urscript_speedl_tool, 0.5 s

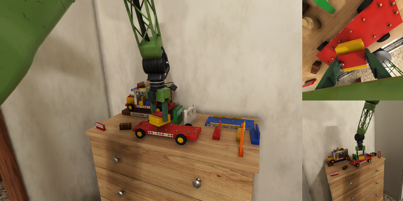R 15 299 773, 1 100 0, 63 0 -78, 63. Base. Camera 391, -2 27 96, 100 8 0

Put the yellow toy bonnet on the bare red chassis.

speedl(in_tool([-0.039, -0.165, 0.018, 0.00, 0.01, -0.77]), a=5)
rq_move(132)
set_base([0.000, 0.000, 0.000])
